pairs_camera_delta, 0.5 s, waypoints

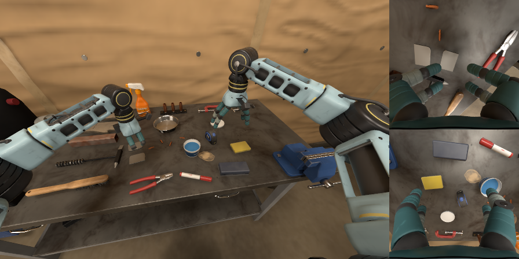R 142 -33 524, 0 76 65, -99 10 -12, 112, tips 19 -66 131, 19 66 131, -19 66 131, -19 -66 131. L -248 62 557, 0 76 65, 60 52 -61, 39, tips 19 27 112, 19 -28 112, -19 -28 112, -19 28 112. Camera 515, 0 -76 -65

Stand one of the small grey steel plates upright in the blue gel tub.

R: position x=+30 y=+1 z=-2 rotation rx=-0.1 ry=+0.1 rz=-0.1 | L: position x=+19 y=+37 z=+51 rotation rx=+0.1 ry=+13.0 rz=+10.5 grip=+1 thumb thumb_x=+0 thumb_y=+0 thumb_z=+0 index index_x=+0 index_y=+0 index_z=+0 middle middle_x=+0 middle_y=+0 middle_z=+0 ring ring_x=+0 ring_y=+0 ring_z=+0
